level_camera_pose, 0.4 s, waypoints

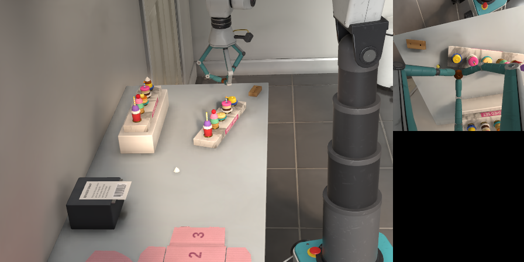R 21 882 1831, 0 100 0, -73 0 -68, 17, tips 0 -15 167, 13 8 167, -12 7 167. Base. Camera 964, -4 49 87, 100 8 0
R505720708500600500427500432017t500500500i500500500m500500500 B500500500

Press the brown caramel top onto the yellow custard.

R510721708500600500435500424002t500502499i496498497m505497497
